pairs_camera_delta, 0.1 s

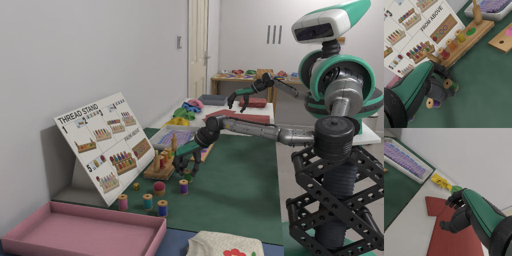R 238 -105 1629, -27 90 35, -92 -34 17, 47, tips 14 16 124, 21 78 125, 4 78 125, -13 78 122, -28 80 110. L -14 153 1053, -1 95 30, 92 12 -37, 23, tips 15 -28 125, 23 -65 125, 6 -66 125, -10 -40 66, -21 -39 60. Base. Camera 496, 1 -95 -30

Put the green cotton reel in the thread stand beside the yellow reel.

R: thumb thumb_x=+0 thumb_y=+0 thumb_z=+0 index index_x=+0 index_y=+0 index_z=+0 ring ring_x=+0 ring_y=+1 ring_z=+0 little little_x=+0 little_y=+0 little_z=+0 | L: grip=-17 thumb thumb_x=+0 thumb_y=-2 thumb_z=+0 index index_x=+0 index_y=+4 index_z=+0 middle middle_x=+0 middle_y=+1 middle_z=+0 ring ring_x=+0 ring_y=+0 ring_z=-1 little little_x=-1 little_y=+0 little_z=+0
